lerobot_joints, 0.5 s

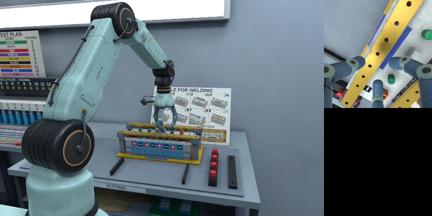R joints 13 28 90 -1 61 -12, 483 -124 154, -12 -2 -99, 99 -1 -12, 41, tips 0 -31 147, 24 14 147, -24 14 147. Torso joints 272. Base. Camera -453 -362 526, 93 24 -28, 25 -97 -3
{"j1.pos": 13.0, "j2.pos": 28.3, "j3.pos": 89.9, "j4.pos": -0.8, "j5.pos": 60.6, "j6.pos": -12.1, "grip.pos": 29, "thumb_x.pos": 0.0, "thumb_y.pos": -30.9, "thumb_z.pos": 146.6, "index_x.pos": 23.9, "index_y.pos": 13.8, "index_z.pos": 146.8, "middle_x.pos": -23.7, "middle_y.pos": 13.6, "middle_z.pos": 146.8, "t1.pos": 271.8, "forward.pos": 0.0, "left.pos": 0.0, "turn_left.pos": 0.0}

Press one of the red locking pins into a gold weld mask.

{"j1.pos": 26.4, "j2.pos": 33.2, "j3.pos": 79.3, "j4.pos": 2.2, "j5.pos": 63.2, "j6.pos": -26.9, "grip.pos": 18, "thumb_x.pos": 0.0, "thumb_y.pos": -25.2, "thumb_z.pos": 146.1, "index_x.pos": 21.9, "index_y.pos": 13.1, "index_z.pos": 146.2, "middle_x.pos": -21.9, "middle_y.pos": 12.9, "middle_z.pos": 146.2, "t1.pos": 271.8, "forward.pos": 0.0, "left.pos": 0.0, "turn_left.pos": 0.0}
